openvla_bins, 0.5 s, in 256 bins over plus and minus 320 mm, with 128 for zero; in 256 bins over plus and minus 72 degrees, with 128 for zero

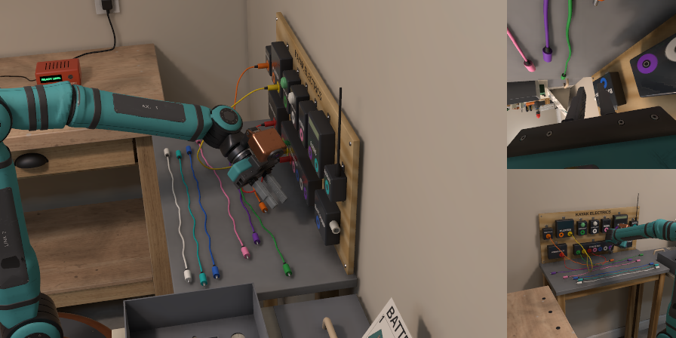R 56 72 1788, 60 77 -21, 71 -39 58, 22. Camera 1088, -3 -85 -52

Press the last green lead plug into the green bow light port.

132 154 103 130 159 148 51
